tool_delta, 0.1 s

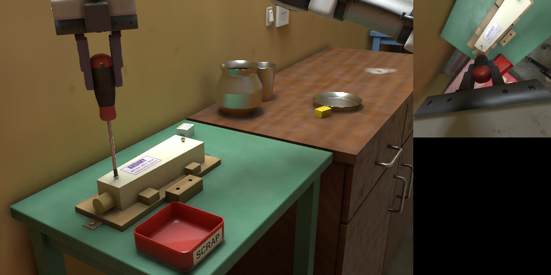R -159 172 644, 0 100 1, 95 0 30, 31. Base. Camera 1179, -1 39 92, 100 3 0

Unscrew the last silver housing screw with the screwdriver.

R501502505500499436491 B500500500
